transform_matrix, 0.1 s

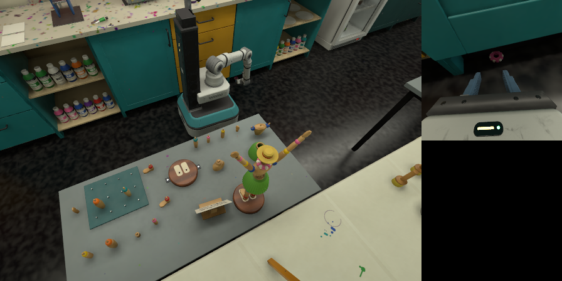R 532 356 55, 9 81 -58, 99 -12 -1, 50. Base. Camera -549 -1325 1662, 23 52 -82, 92 -39 1
matrix: 0.077 0.993 0.088 0.532 0.573 -0.116 0.812 0.356 0.816 -0.013 -0.578 0.055; gripper: 0.050
base: 0.000 0.000 0.000

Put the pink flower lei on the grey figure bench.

matrix: 0.078 0.993 0.088 0.531 0.573 -0.116 0.811 0.356 0.816 -0.013 -0.578 0.039
